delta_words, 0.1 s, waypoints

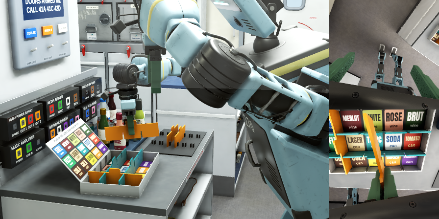R -120 474 1561, 7 100 0, -2 0 100, 3. L -26 203 1058, 0 100 0, -9 0 100, 110. Base. Camera 639, 0 25 97, 100 0 0

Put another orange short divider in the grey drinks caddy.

R left 36 down 12 near 50 cw 11 close 3 L right 0 tipaway 0 B500500500
